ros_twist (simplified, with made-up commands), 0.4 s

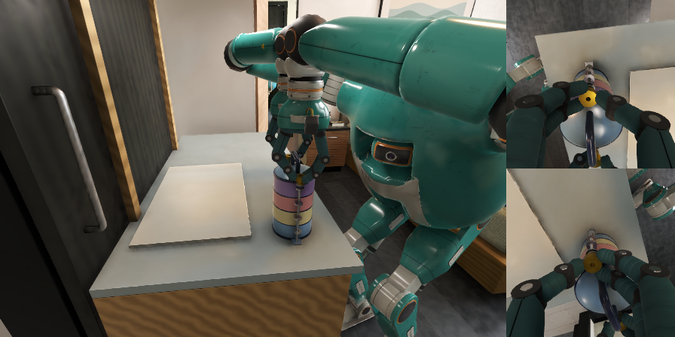R 391 -62 865, 1 0 -100, -77 64 0, 11, tips 0 -15 145, 12 15 146, -12 11 146. L 432 43 865, 0 0 -100, 88 -48 0, 9, tips 0 13 144, 12 -11 145, -12 -14 145. Base. Camera 694 406 1077, -37 -83 -41, -91 42 -2

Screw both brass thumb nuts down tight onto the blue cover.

right_twist: {linear: {x: 0.000, y: 0.000, z: 0.000}, angular: {x: 0.00, y: 0.00, z: 0.00}}
right_gripper: {position: 0.015}
right_thumb: {thumb_x: 0.000, thumb_y: -0.027, thumb_z: 0.008}
right_index: {index_x: 0.000, index_y: 0.031, index_z: 0.011}
right_middle: {middle_x: 0.000, middle_y: 0.019, middle_z: 0.003}
left_twist: {linear: {x: 0.004, y: 0.000, z: -0.002}, angular: {x: 0.00, y: 0.00, z: 0.07}}
left_gripper: {position: 0.000}
left_thumb: {thumb_x: 0.000, thumb_y: 0.030, thumb_z: 0.022}
left_index: {index_x: 0.000, index_y: -0.024, index_z: 0.016}
left_middle: {middle_x: 0.000, middle_y: -0.022, middle_z: 0.015}
cmd_vel: {linear: {x: 0.000, y: 0.000}, angular: {z: 0.000}}
